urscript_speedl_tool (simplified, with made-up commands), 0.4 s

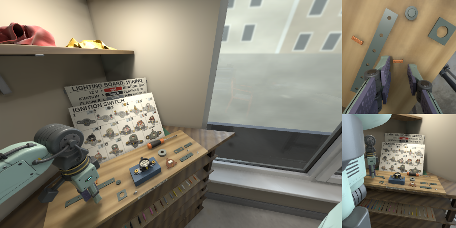R -266 428 217, 0 100 0, 89 0 -46, 26. Base. Camera 483, 0 47 88, 100 0 0

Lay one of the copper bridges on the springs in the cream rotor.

speedl(in_tool([0.000, -0.001, 0.016, 0.00, 0.00, -0.02]), a=5)
rq_move(206)
set_base([0.000, 0.000, 0.000])
